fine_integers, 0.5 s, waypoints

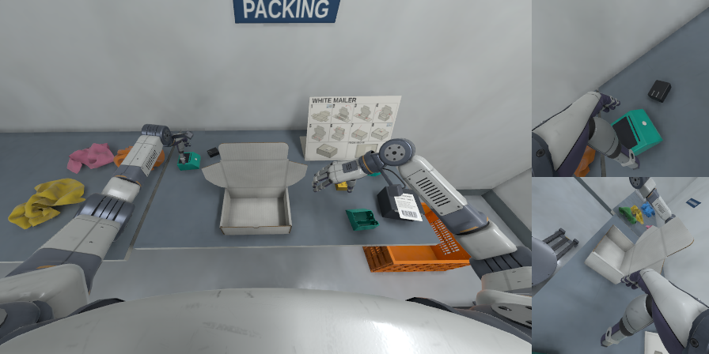R 463 -235 965, 10 0 -100, 7 100 1, 96, tips 15 -12 123, 21 106 124, 4 107 125, -12 107 122, -28 105 102. L 727 380 880, -1 0 -100, -99 -10 1, 96, tips 15 12 123, 22 -106 124, 4 -107 126, -12 -107 122, -28 -104 102. Base. Head 0 53. Camera 124 0 1485, 60 0 -80, 0 -100 0
46287,-23481,96457,1046,30410,66,9600,1484,-1239,12290,2060,10613,12404,357,10676,12508,-1233,10688,12160,-2825,10459,10210,72736,37999,87958,23271,-21023,-56,9600,1452,1190,12306,2154,-10579,12421,428,-10652,12571,-1218,-10661,12151,-2771,-10444,10215,0,0,0,-25,9243

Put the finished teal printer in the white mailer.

46314,-23490,96512,1046,30412,65,9600,1524,-1214,12320,2056,10611,12412,361,10681,12504,-1248,10661,12170,-2836,10472,10222,72734,38141,83399,23259,-21030,-61,9600,1456,1188,12330,2150,-10575,12424,433,-10670,12569,-1214,-10679,12146,-2776,-10485,10214,-2,-17,0,-54,9242
